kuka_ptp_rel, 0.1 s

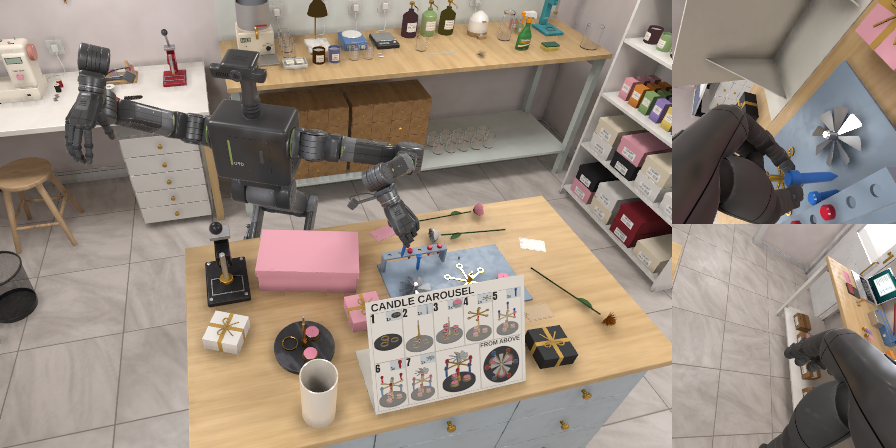R joints 132 38 -71 72 -95 109 -146, 480 -247 454, 0 0 -100, 100 0 0, 96, tips 15 -12 123, 21 106 124, 4 106 125, -13 107 122, -28 104 102. L joints 119 99 -96 118 52 -96 35, 332 584 149, -19 34 -92, -85 -53 -3, 5, tips 15 -30 124, 17 -56 126, 7 -45 63, -10 -43 56, -22 -42 51. Torso joints 270. Base. Camera 1431 575 1186, -73 -14 -67, -21 98 2

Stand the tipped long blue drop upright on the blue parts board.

L: PTP_REL {A1 -0.85, A2 -1.12, A3 0.19, A4 2.78, A5 -0.88, A6 -2.13, A7 0.25}
L: GRIP(0.0)
